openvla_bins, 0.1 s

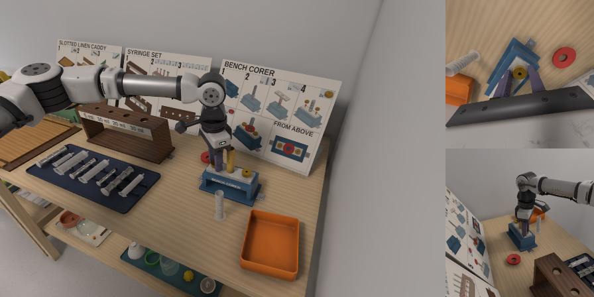R -20 41 688, 2 80 60, -40 -54 74, 34. Base. Camera 529, -1 -80 -60

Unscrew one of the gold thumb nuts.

128 128 128 128 128 128 36 128 128 128
